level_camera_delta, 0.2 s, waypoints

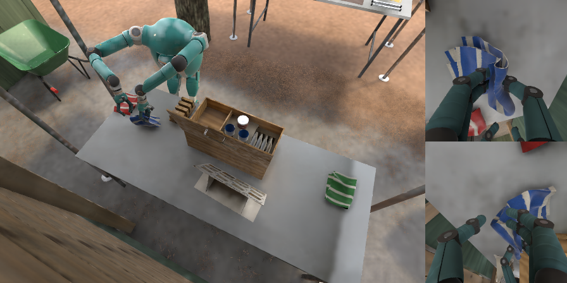R -647 1242 948, 10 92 -38, 61 24 75, 34, tips 0 -26 145, 12 25 147, -12 25 146. L -518 1265 909, -13 96 -24, -41 -27 -87, 1, tips 0 11 146, 12 -7 147, -12 -6 146. Base. Camera 1382, -3 87 49, 100 3 0

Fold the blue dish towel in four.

R499500500t500499500i500501500m500500500 L498472502500500500499t500482492i500513494m500511495 B500500500
